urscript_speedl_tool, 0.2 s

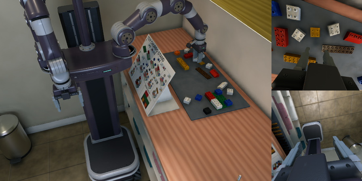R -343 751 766, 0 100 0, -96 0 -27, 94. L 354 904 1312, 1 100 -1, 35 -1 -94, 43. Base. Camera 975, -4 66 75, 100 6 0

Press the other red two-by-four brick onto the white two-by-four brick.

speedl(in_tool([0.000, 0.000, 0.000, 0.00, 0.00, 0.00]), a=5) # right
rq_move(0) # right
speedl(in_tool([0.025, -0.222, 0.013, 0.00, 0.00, -0.02]), a=5) # left
rq_move(137) # left
set_base([0.000, 0.000, 0.00])
